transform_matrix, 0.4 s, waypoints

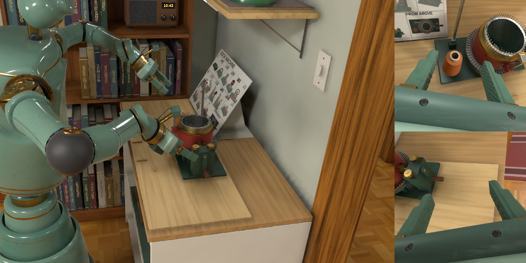R 499 -227 240, 72 28 -64, 36 -93 -1, 80. L 509 247 243, 73 -24 -65, -32 -95 -1, 63. Base. Camera 282 -1269 882, 20 85 -48, 98 -20 6
right matrix: 0.596 0.365 0.715 0.499 0.228 -0.931 0.285 -0.227 0.770 -0.006 -0.638 0.240; gripper: 0.080
left matrix: 0.611 -0.316 0.726 0.509 -0.208 -0.949 -0.238 0.247 0.764 -0.005 -0.646 0.243; gripper: 0.063
base: 0.000 0.000 0.000

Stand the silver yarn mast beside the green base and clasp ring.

right matrix: 0.597 0.367 0.713 0.500 0.233 -0.930 0.284 -0.241 0.767 -0.004 -0.641 0.240
left matrix: 0.599 -0.363 0.713 0.496 -0.237 -0.932 -0.275 0.250 0.765 -0.004 -0.645 0.245; gripper: 0.079
